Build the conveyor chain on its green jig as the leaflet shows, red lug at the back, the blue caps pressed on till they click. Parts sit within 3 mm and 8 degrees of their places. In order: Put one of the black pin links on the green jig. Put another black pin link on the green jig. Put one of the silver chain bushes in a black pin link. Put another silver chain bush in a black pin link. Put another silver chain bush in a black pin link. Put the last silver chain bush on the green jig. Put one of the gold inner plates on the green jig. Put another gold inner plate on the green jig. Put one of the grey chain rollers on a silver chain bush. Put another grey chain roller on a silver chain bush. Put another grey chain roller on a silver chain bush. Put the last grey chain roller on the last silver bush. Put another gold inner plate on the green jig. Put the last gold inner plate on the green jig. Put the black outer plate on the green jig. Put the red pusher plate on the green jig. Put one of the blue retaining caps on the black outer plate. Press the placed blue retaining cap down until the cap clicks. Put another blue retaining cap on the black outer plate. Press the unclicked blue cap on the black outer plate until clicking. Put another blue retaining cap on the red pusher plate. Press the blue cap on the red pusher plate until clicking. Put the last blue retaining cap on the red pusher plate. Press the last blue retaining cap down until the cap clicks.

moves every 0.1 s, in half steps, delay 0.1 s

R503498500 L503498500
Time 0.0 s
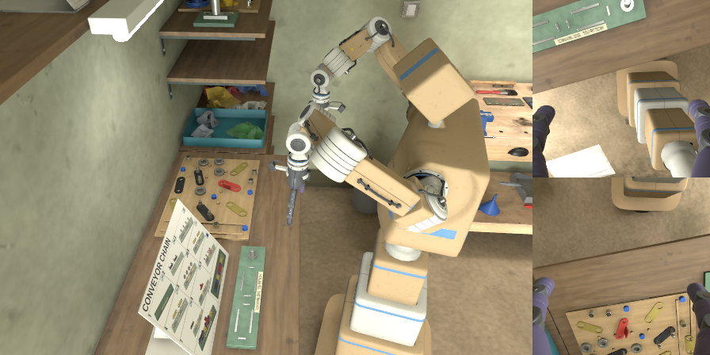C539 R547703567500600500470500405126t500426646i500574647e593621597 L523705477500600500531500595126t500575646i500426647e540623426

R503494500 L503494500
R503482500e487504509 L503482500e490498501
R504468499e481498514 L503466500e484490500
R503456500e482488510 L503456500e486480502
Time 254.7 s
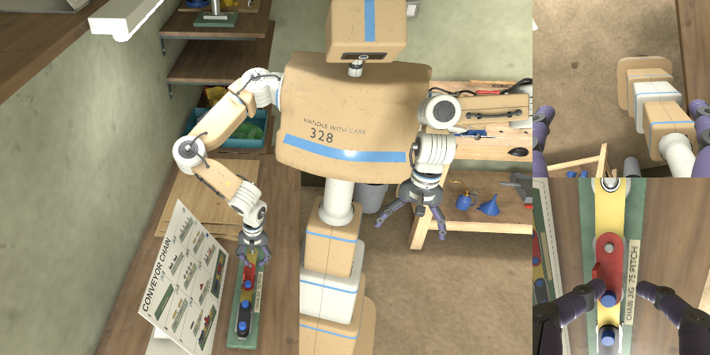C539 R490759471500600499600500493029t500477647i500522647e447667490 L586675423500600500404500529126t500575646i500426647e638600437

R492498606e472506541
R491500609e471512546
R491498609
R487498604
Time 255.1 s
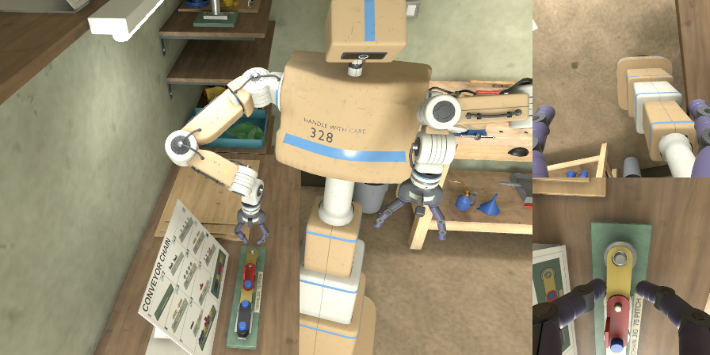C539 R488759494500600500600500493028t500477646i500522647e440668499 L586675423500600500404500529126t500575646i500426647e638600437

R484498607
R485498604
R486498603
R491498599
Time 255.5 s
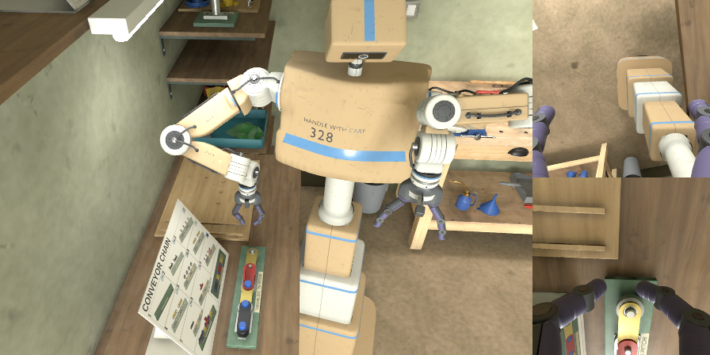C539 R484759520500600500600500493028t500477646i500522647e432671520 L586675423500600500404500529126t500575646i500426647e638600437

R494498590
R496498583499502498500
R497496569
R495494558
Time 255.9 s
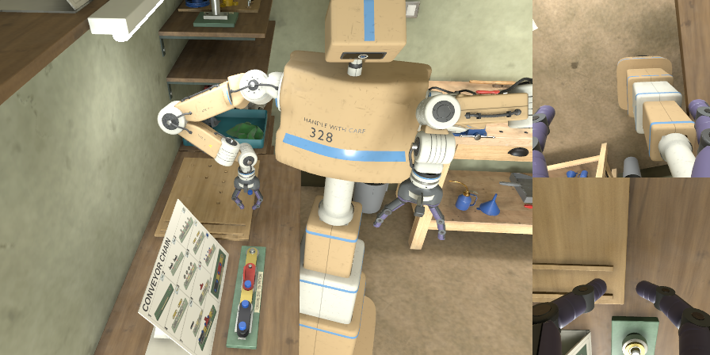C539 R483760537500600501600500491029t500477646i500522647e428667542 L586675423500600500404500529126t500575646i500426647e638600437

R496496559e510480581
R495498568497498500500e518494569
R495500582
R500500591496500501500
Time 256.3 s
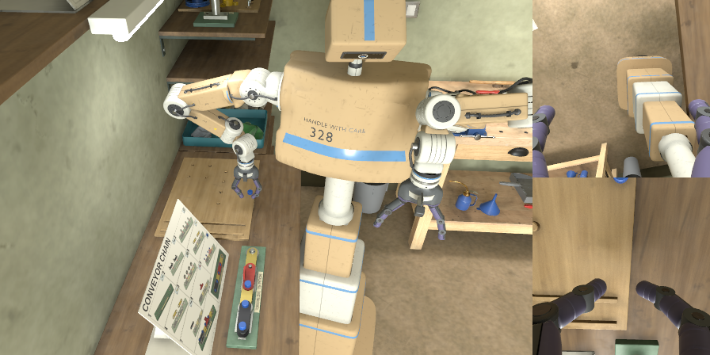C539 R482759552501600502600500492029t500477646i500522647e429662560 L586675423500600500404500529126t500575646i500426647e638600437

R506502598
R509514598
R509526596
R507536566
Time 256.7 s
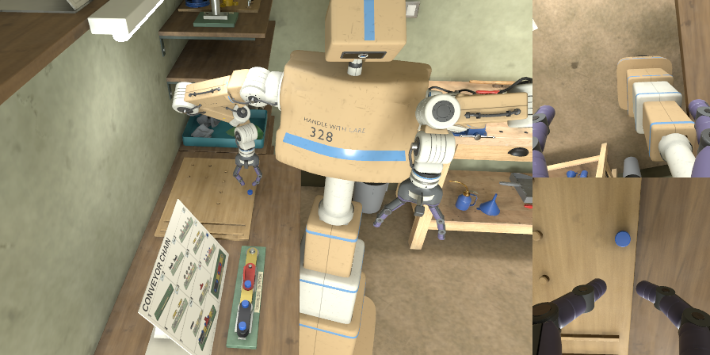C539 R483761573500600501600500492029t500477646i500522647e434665568 L586675423500600500404500529126t500575646i500426647e637600437

R505538533
R503526516
hold
R503500500
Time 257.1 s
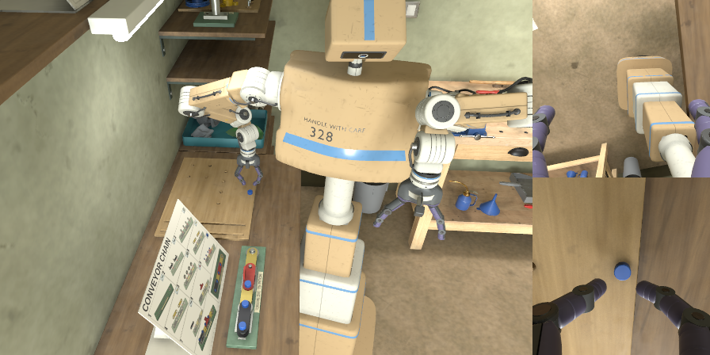C539 R483768580500600500600500492029t500477646i500522647e437669571 L586675423500600500404500529126t500575646i500426647e637600437

hold
hold
R503510500
R504524502
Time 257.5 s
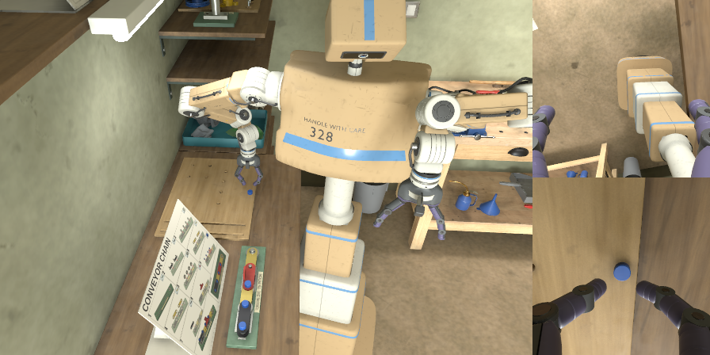C539 R483769580500600500600500492029t500477646i500522647e438670571 L586675423500600500404500529126t500575646i500426647e637600437

R504534502
R504540499t500505500i500495500
R503532500t500506500
R503520500i500495500
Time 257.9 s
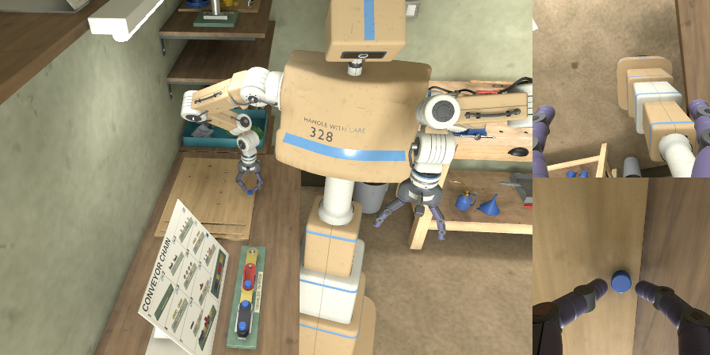C539 R484777580500600500600500492022t500481646i500519647e440674570 L586675423500600500404500529126t500575646i500426647e637600437

R501508502t500503499i500497499
Rt500505498i500492497
Rt500505498i500491497
Rt500505498
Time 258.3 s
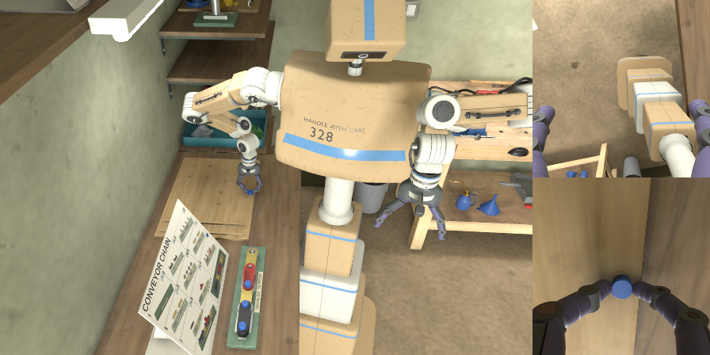C539 R483779580500600500600500492018t500483646i500518646e440675570 L586675423500600500404500529126t500575646i500426647e637600437

hold
R503498500
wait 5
R503500500
hold
R503498500
hold
hold
R503478500
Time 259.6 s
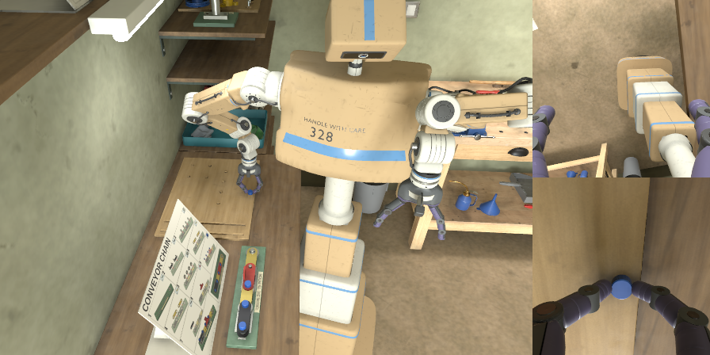C539 R484779580500600500600500492018t500483646i500517646e440675570 L586675423500600500404500529126t500575646i500426647e637600437

R503456497
R502434485
R504420465
R501438438
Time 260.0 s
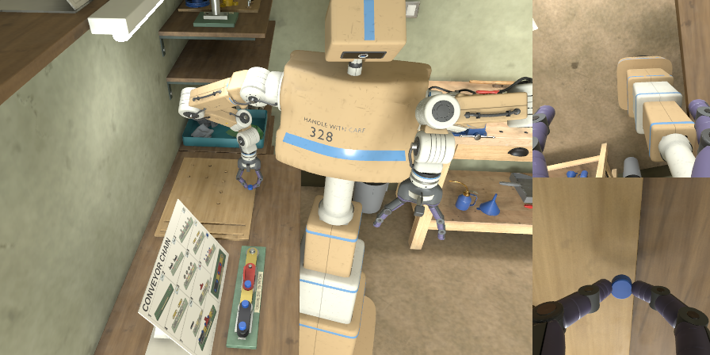C539 R484768577500600501600500492018t500483646i500517646e438670570 L586675423500600500404500529126t500575646i500426647e637600437

R499460411
R500482397
R501494398
R503498412
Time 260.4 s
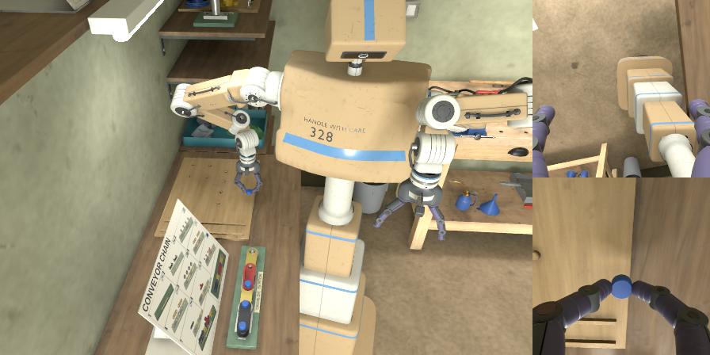C539 R484761557500600501600500492018t500483646i500517646e433666566 L586675423500600500404500529126t500575646i500426647e637600437

R505496427e479496449
R506496434499500498500e479496436
R507496438e482504425
R506498447e490518410
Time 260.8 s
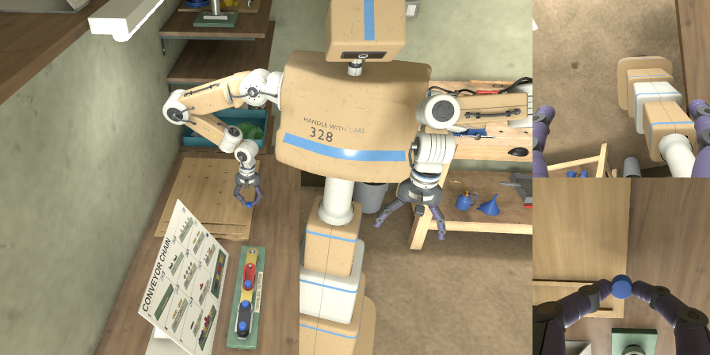C539 R484761538500600499600500492018t500483646i500517646e428666551 L586675423500600500404500529126t500575646i500426647e637600437

R503498449e500526391
R501500443e513528372
R501502425
R502502408504500502500
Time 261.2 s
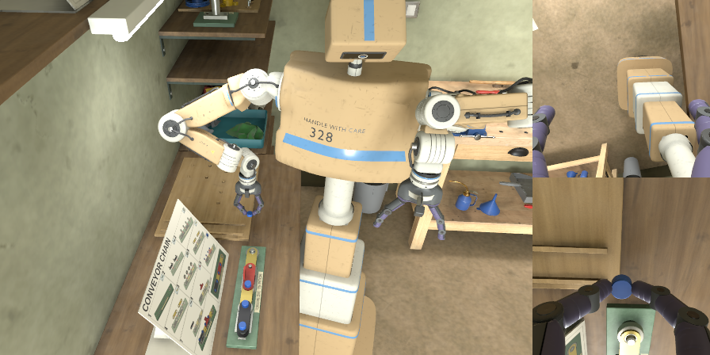C539 R485761523501600498600499492018t500483646i500517646e430671527 L586675423500600500404500529126t500575646i500426647e637600437

R507500401
R508500397
R511500397
R511498400501500502500
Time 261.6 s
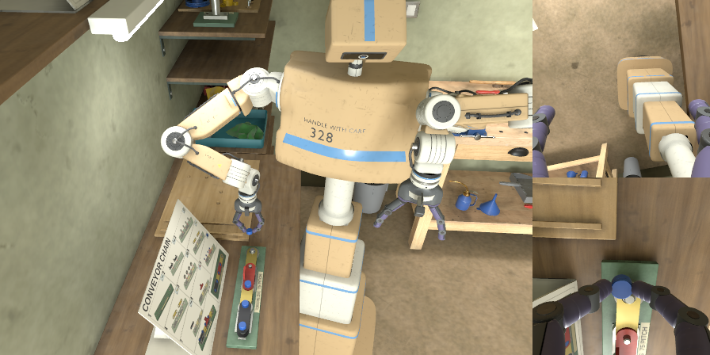C539 R486761503500600500600500492018t500483646i500517646e435671511 L586675423500600500404500529126t500575646i500426647e638600437

R508498406
R506500415
R505502424e524488458
R504506441
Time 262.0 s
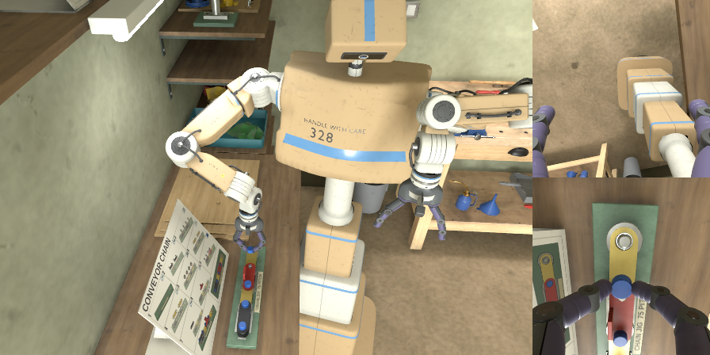C539 R487762481500600500600500492018t500483646i500517646e442669497 L586675423500600500404500529126t500575646i500426647e638600437

R502516463
R501522483
R502520496
R501512502
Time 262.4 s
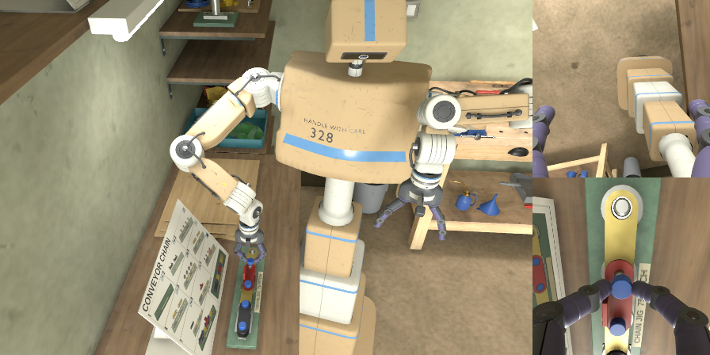C539 R487766475500600500600500492018t500483646i500517646e445670495 L586675423500600500404500529126t500575646i500426647e638600437

R500506503
R500500503
hold
hold
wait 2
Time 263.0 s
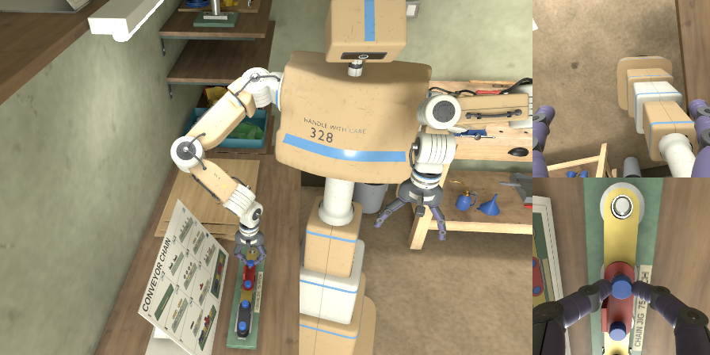C539 R487767476500600500600500492018t500483646i500517646e445671495 L586675423500600500404500529126t500575646i500426647e638600437

R500496503
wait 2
R500504503
R498510501
R500510503
R500506503
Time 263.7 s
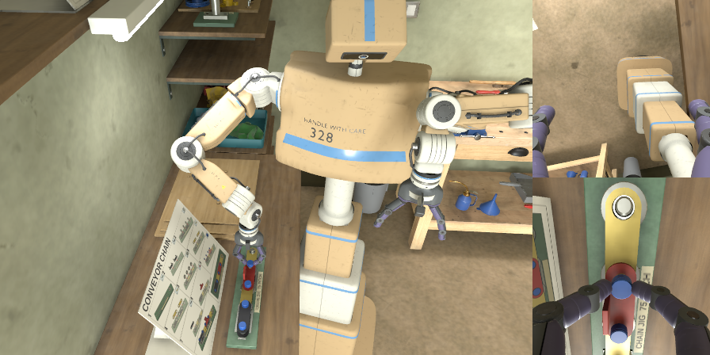C539 R487769476500600500600500492018t500483646i500517646e445672496 L586675423500600500404500529126t500575646i500426647e638600437

R501504502
R501506502
R501506502
hold
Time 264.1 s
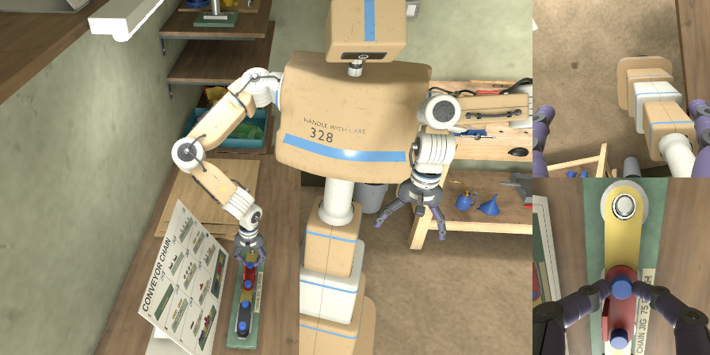C539 R487770476500600500600500492018t500483646i500517646e445672496 L586675423500600500404500529126t500575646i500426647e638600437

R501500502
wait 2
Rt500504499i500494498
Rt500501500i500498500
Rt500499500i500501500
Rt500497500i500503500
Ri500503500
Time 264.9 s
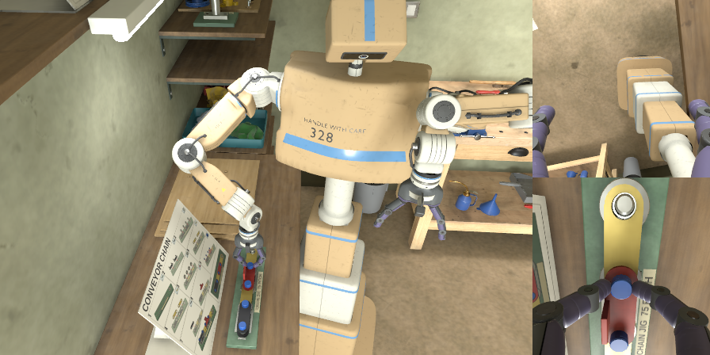C539 R487771476500600500600500492019t500482646i500518646e445673496 L586675423500600500404500529126t500575646i500426647e638600437

Rt500498500
Rt500498500
Ri500501500
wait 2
R501482502
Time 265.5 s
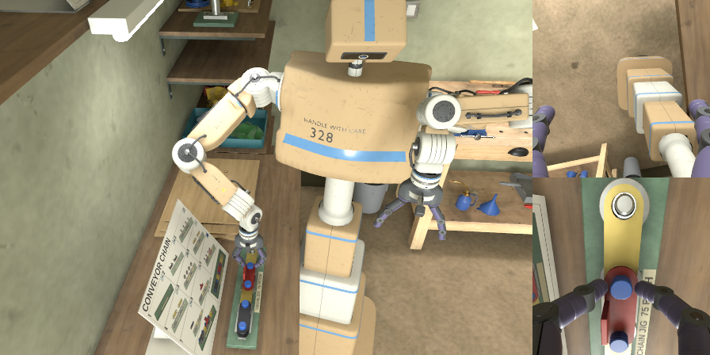C539 R487771476500600500600500492026t500478646i500521646e445673496 L586675423500600500404500529126t500575646i500426647e638600437

R505472503
R527478500
R543488497
R531498499
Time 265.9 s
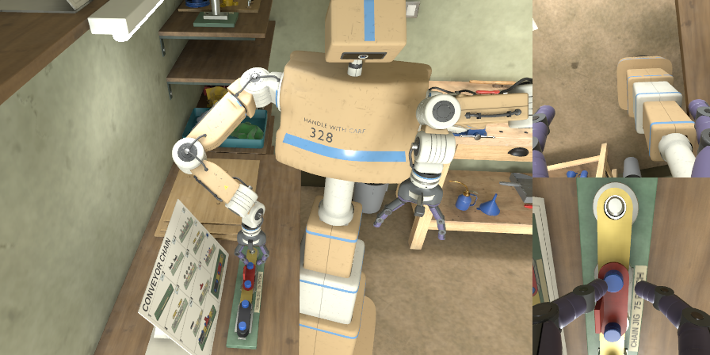C539 R492767475500600500600500492026t500478646i500521646e448672493 L586675423500600500404500529126t500575646i500426647e638600437

R508506501
R498514501
R497518503t500499500
R500518503t500498501
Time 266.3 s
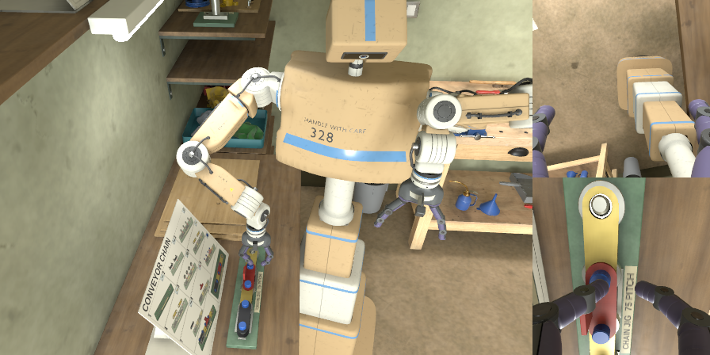C539 R492769475499600500600501492024t500481644i500521646e449674493 L587675423500600500404500529126t500575646i500426647e638600437

Rt500496502
Rt500495503
Rt500495504
Rt500494504
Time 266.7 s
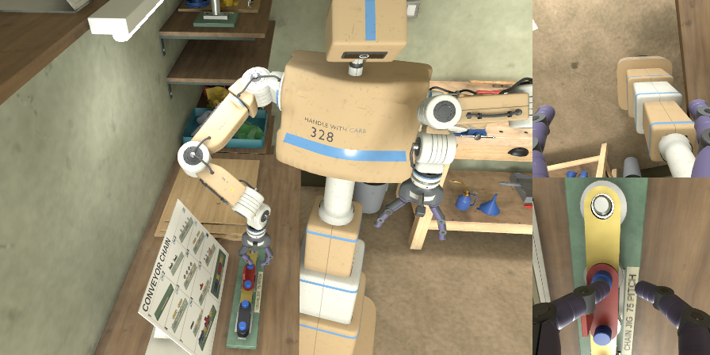C539 R492769475498600500600502492024t500481643i500521646e449674493 L587675423500600500404500529126t500575646i500426647e637600437

Rt500493505
hold
Rt500492505
hold
Rt500491504
